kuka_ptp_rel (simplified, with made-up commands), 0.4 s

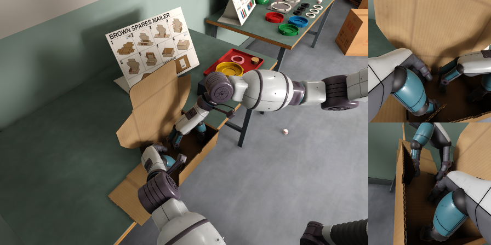R joints 40 24 -43 97 46 -65 -16, 627 14 803, 0 0 -100, 53 85 0, 67, tips 22 13 153, 30 101 154, 6 101 154. L joints 18 29 -17 103 56 -48 27, 629 117 831, -2 -71 -70, -100 2 0, 54, tips 22 -23 153, 30 -95 154, 6 -100 154. Torso joints 543. Base. Camera 296 481 1540, 41 -54 -74, -80 -60 0

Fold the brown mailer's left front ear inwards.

R: GRIP(67.9)
L: PTP_REL {A1 -0.02, A2 -0.08, A3 -0.05, A4 0.05, A5 -0.17, A6 0.00, A7 0.09}
L: GRIP(60.7)
L: SET_thumb({thumb_x -1.0, thumb_y 15.2, thumb_z 2.3})
L: SET_index({index_x 0.0, index_y -11.4, index_z 1.1})
L: SET_middle({middle_x 0.0, middle_y -6.4, middle_z 1.1})
